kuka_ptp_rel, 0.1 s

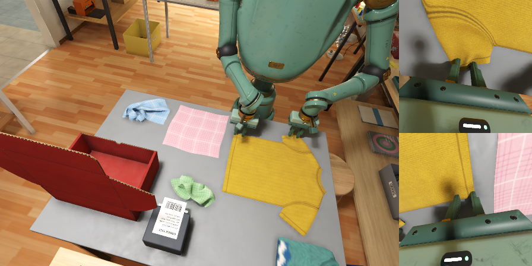R joints 1 -3 -28 92 139 112 172, 308 -73 14, 1 -1 -100, -1 -100 1, 25. L joints 6 34 -53 109 53 -100 85, 248 174 16, 1 0 -100, 0 -100 0, 25. Torso joints 448. Base. Camera 959 -156 784, -61 -9 -79, -23 97 6

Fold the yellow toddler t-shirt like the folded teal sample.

R: GRIP(33.0)
L: PTP_REL {A1 -0.02, A2 -0.04, A3 -0.03, A4 -0.04, A5 -0.05, A6 0.04, A7 -0.01}
L: GRIP(32.5)
